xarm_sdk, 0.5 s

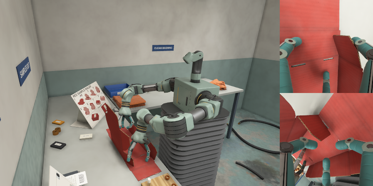R 507 -77 75, 20 39 -90, -87 -35 -34, 44, tips 0 -30 134, 26 15 133, -26 15 133. L 495 176 32, 31 28 -91, 68 60 42, 121, tips 0 68 147, 59 -35 147, -60 -35 146. Base. Camera 719 945 701, -29 -90 -33, -95 30 2
right.set_servo_cartesian([507.2, -77.0, 74.9, -159.1, 15.4, -62.0])
right.set_gripper_position(266)
right.move_thumb(0.0, -29.8, 134.4)
right.move_index(26.2, 15.2, 132.7)
right.move_middle(-26.4, 15.3, 132.7)
left.set_servo_cartesian([495.0, 176.4, 32.4, 155.3, -0.1, 131.4])
left.set_gripper_position(724)
left.move_thumb(0.0, 68.3, 147.0)
left.move_index(59.1, -34.6, 146.6)
left.move_middle(-59.5, -34.5, 146.5)
base.move(0.0, 0.0, 0.0)

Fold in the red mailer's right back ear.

right.set_servo_cartesian([447.6, -185.1, 61.6, -166.8, 25.2, -61.8])
right.set_gripper_position(267)
right.move_thumb(0.0, -30.3, 132.6)
right.move_index(26.1, 15.6, 132.8)
right.move_middle(-26.2, 14.8, 132.8)
left.set_servo_cartesian([494.1, 175.7, 23.6, 154.9, 0.3, 131.9])
left.set_gripper_position(755)
left.move_thumb(0.0, 66.2, 147.5)
left.move_index(57.2, -45.6, 145.6)
left.move_middle(-63.2, -38.0, 145.7)
base.move(0.1, 0.0, 0.0)
